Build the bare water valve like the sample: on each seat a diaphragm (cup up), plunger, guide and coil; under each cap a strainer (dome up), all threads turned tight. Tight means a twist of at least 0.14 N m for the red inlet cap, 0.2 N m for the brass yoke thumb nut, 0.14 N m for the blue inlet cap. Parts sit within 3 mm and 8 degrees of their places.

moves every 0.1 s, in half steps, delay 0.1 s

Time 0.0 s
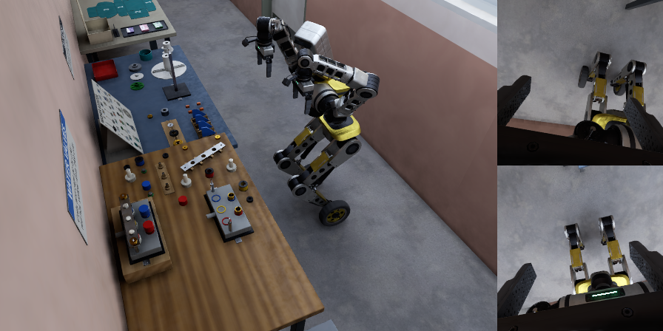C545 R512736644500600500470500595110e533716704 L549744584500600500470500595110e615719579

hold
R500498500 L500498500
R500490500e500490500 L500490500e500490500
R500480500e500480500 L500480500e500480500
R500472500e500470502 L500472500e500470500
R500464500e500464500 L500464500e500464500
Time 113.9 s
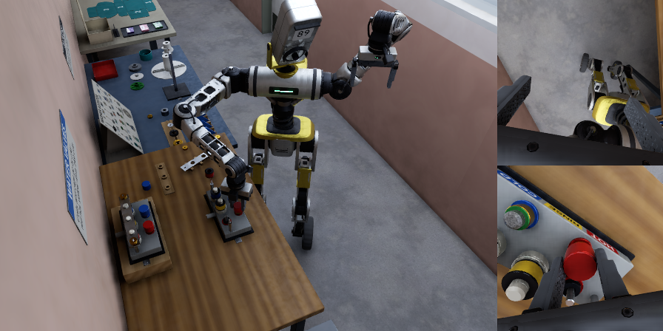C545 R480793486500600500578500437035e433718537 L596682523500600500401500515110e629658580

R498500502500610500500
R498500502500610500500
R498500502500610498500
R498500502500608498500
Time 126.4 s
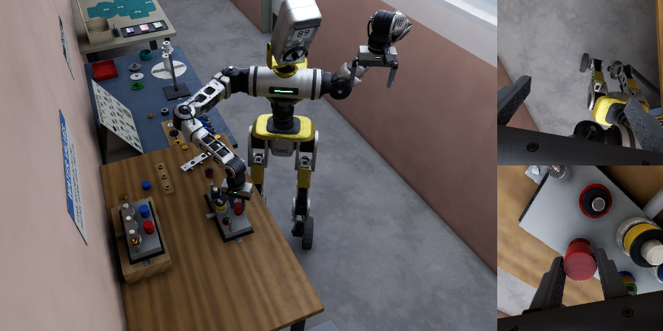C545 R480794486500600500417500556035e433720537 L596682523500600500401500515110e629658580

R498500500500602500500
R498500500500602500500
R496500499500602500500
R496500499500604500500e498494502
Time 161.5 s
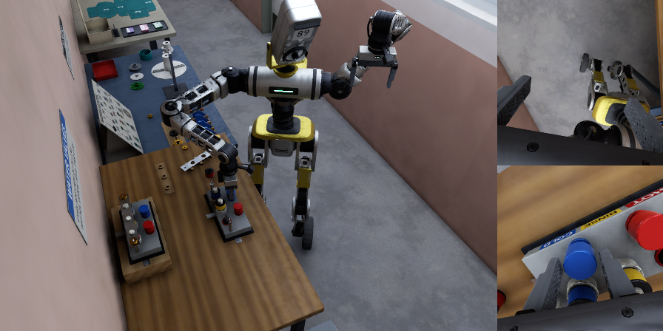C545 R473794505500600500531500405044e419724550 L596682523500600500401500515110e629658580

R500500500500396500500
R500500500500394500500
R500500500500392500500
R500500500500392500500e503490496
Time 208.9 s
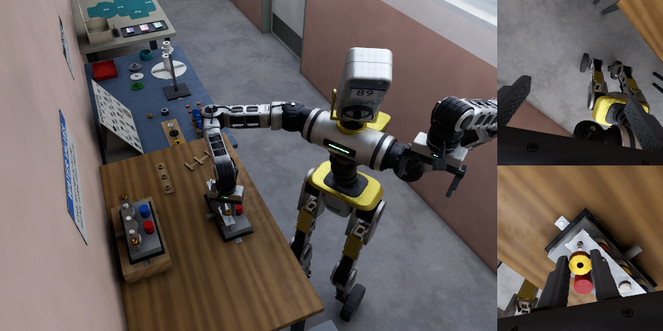C545 R473778465500600500402500518025e460722535 L603682409500600500420500561110e659658443

R500536500
R500532500
R500526500500506500500
R500514500500546500500
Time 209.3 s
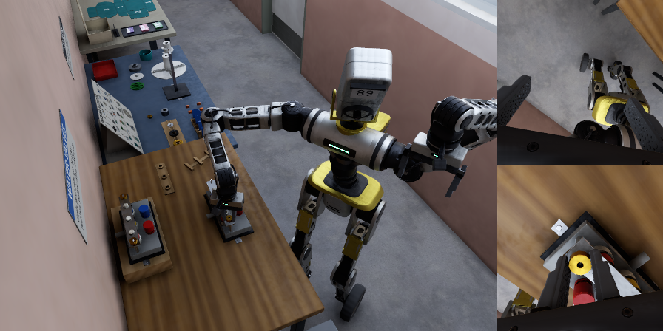C545 R473786465500600500403500524025e460725535 L603682409500600500420500561110e659658443

R500504500500588500500e500498502
R500502502500606500500
R500502502500608500500
R500502502500608500500
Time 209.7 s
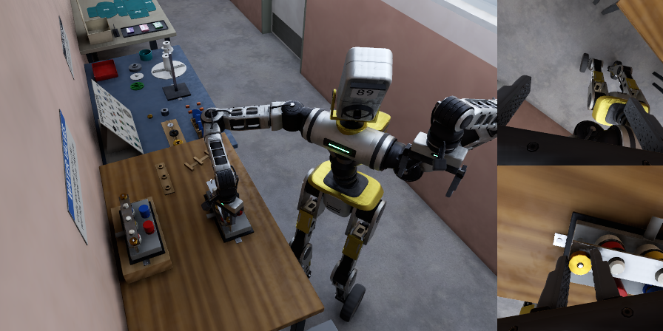C545 R473786465500600500441500581025e460725536 L603682409500600500420500561110e659658443

R500502502500608500500
R500502502500610500500e500498500
R500502502500610500500
R500502502500608500500
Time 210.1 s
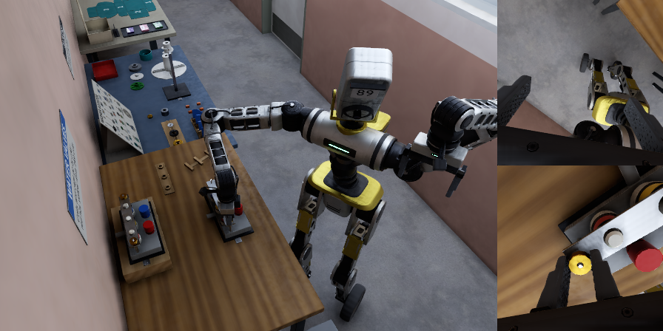C545 R473786465500600500530500595025e460725536 L603682409500600500420500561110e659658443

R500502502500608500500
R500502502500610500500
R500502502500610500500
R500502502500610500500e500498500
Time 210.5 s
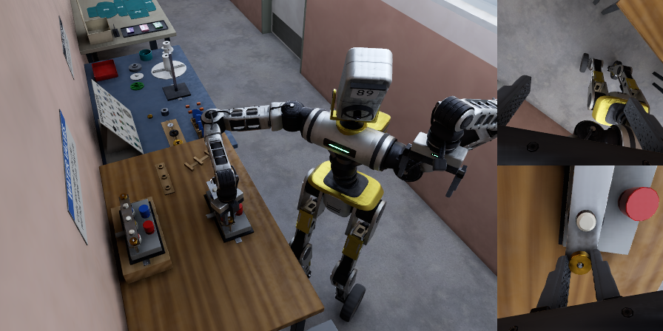C545 R473786465500600500586500551025e460727536 L603682409500600500420500561110e659658443

R500502502500608500500
R500502502500608500500
R500502502500610500500
R500502502500610500500
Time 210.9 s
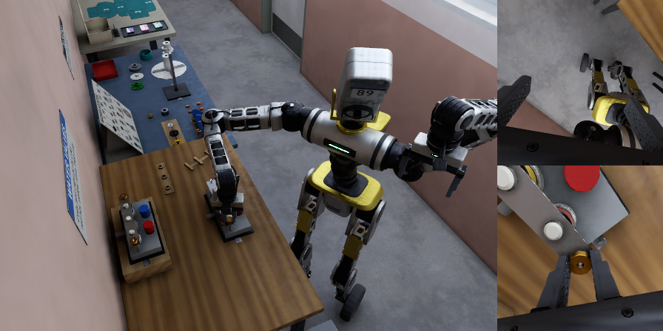C545 R473786465500600500592500460025e460727536 L603682409500600500420500561110e659658443

R500502502500610500500
R500502500500610500500e500502500
R500502500500608500500
R500502502500608500500
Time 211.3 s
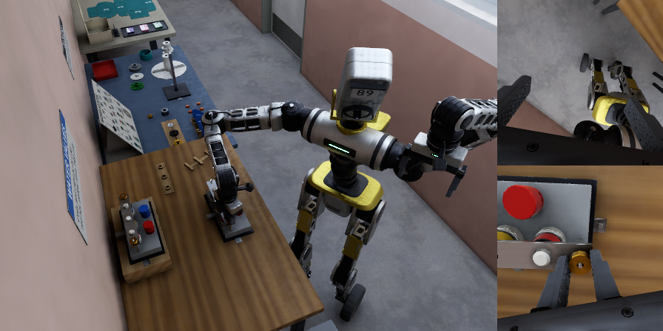C545 R473786465500600500532500405025e460728536 L603682409500600500420500561110e659658443

R500502502500610500500
R500502500500610500500e500502500
R500502500500608500500
R500502500498608500500
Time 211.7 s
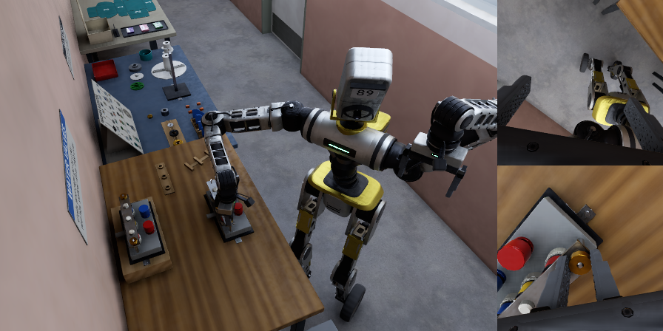C545 R473786465500600500452500412025e460729535 L603682409500600500420500561110e659658443

R500502502498602500500
R500502502500564500500
hold
hold
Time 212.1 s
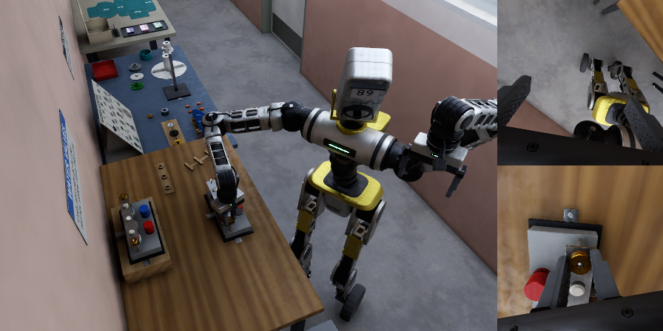C545 R473786465500600500422500437025e460729536 L603682409500600500420500561110e659658443

R500502502500500500500
R500500500
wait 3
R500500500500500500510
R500500500500500500508
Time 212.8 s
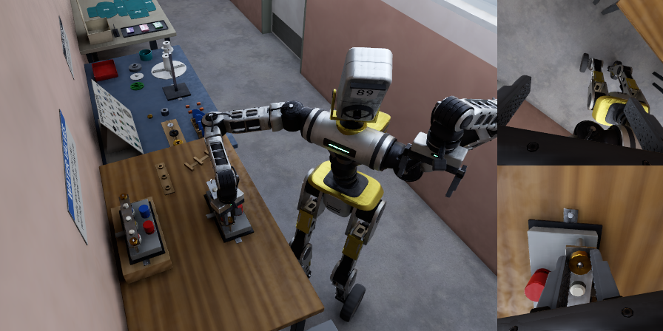C545 R473786465500600500422500437025e460729536 L603682409500600500420500561110e659658443

hold
hold
R500500500500496500500
R500500500500464500500
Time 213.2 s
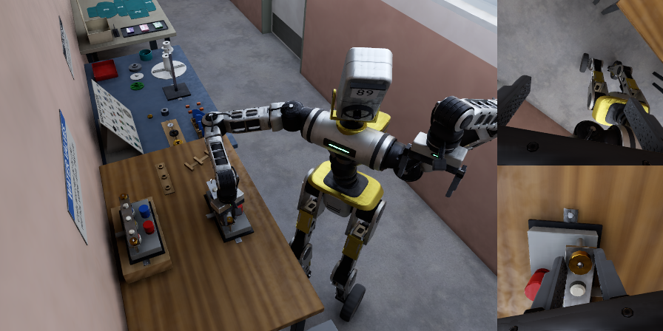C545 R473786465500600500423500437033e460729536 L603682409500600500420500561110e659658443

R500502500500424500500
R500500500500402500500
R498500502500398500500
R498500502500398500500
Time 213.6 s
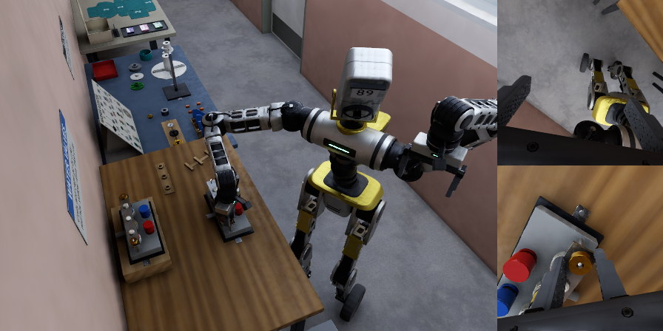C545 R473786465500600500479500402033e460729536 L603682409500600500420500561110e659658443

R500500500500398500500
R500498498500396500500e498490498
R500498500500396500500
R500500500500398502500
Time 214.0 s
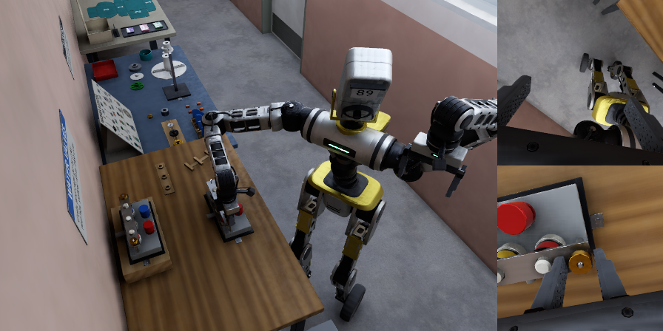C545 R473786465500600500555500416033e460728536 L603682409500600500420500561110e659658443

R500500500500398502500
R500500500500398500500
R500500500500398500500
R500500500500396500500
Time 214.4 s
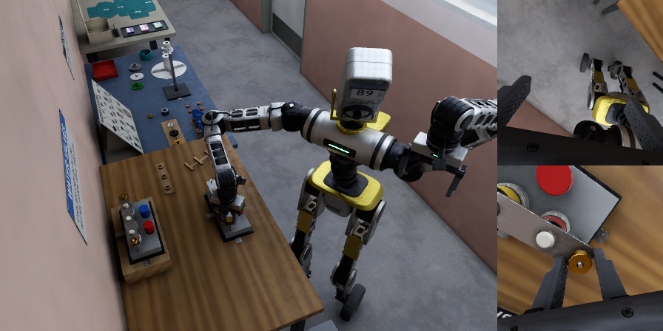C545 R473786465500600500598500479033e460728536 L603682409500600500420500561110e659658443

R500498500500396500500e500492500
R500498502500398500500
R500500500500398500500
R500502500500398500500
